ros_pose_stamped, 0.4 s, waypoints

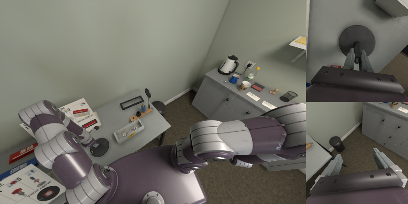R 144 -461 312, 67 -38 -64, -41 -91 10, 94. L 354 351 92, 1 0 -100, -81 -59 -1, 19. Base. Camera 14 -20 919, 59 -16 -79, -27 -96 0
right_pose: {position: {x: 0.1436, y: -0.4615, z: 0.3121}, orientation: {x: 0.890, y: -0.171, z: 0.399, w: 0.135}}
right_gripper: {position: 0.0940}
left_pose: {position: {x: 0.3536, y: 0.3507, z: 0.0915}, orientation: {x: -0.892, y: 0.451, z: -0.003, w: 0.003}}
left_gripper: {position: 0.0194}
base: {forward: 0.0000, left: 0.0000, turn_left: 0.000}

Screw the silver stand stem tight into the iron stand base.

right_pose: {position: {x: 0.1435, y: -0.4614, z: 0.3121}, orientation: {x: 0.890, y: -0.171, z: 0.400, w: 0.135}}
left_pose: {position: {x: 0.3542, y: 0.3508, z: 0.0919}, orientation: {x: -0.666, y: 0.746, z: -0.001, w: 0.005}}
left_gripper: {position: 0.0000}
base: {forward: 0.0002, left: -0.0001, turn_left: 0.000}
